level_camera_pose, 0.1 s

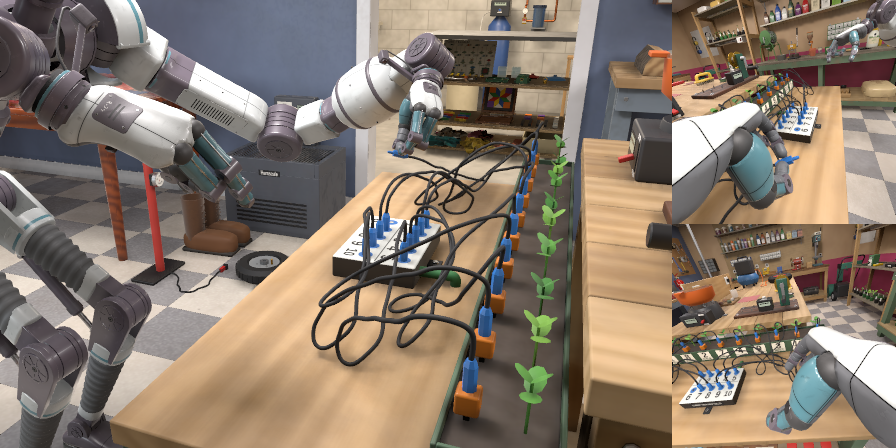R -148 213 662, 39 76 52, 81 -1 -59, 50, tips 21 9 154, 21 106 155, 9 55 93. L 130 302 1134, -36 90 -26, -25 17 95, 0, tips 23 -41 133, 28 -68 136, 9 -56 78. Base. Camera 409, 0 37 93, 100 0 0
R463553416539576552581499441050t500500500i500500500m500500500 L533575534464590474475517595000t500500500i500500500m500500500 B500500500

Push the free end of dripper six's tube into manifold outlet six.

Rt501500500m500500499 L530575530476593472484524596001t504493497i501507496
